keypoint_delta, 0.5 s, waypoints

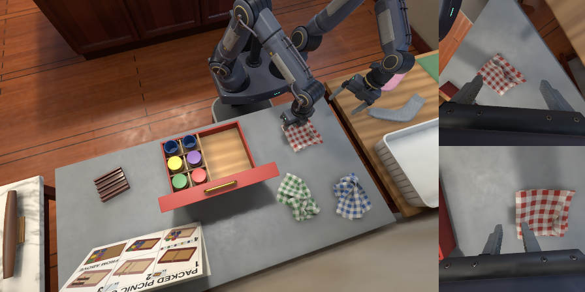R 278 816 420, -1 100 0, 92 1 40, 32. L 491 776 497, -33 94 -9, 84 25 -49, 100. Base. Camera 1730, -2 93 38, 100 2 0

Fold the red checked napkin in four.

R520516499500501504502500499 L508472508498490475543522538 B500500500
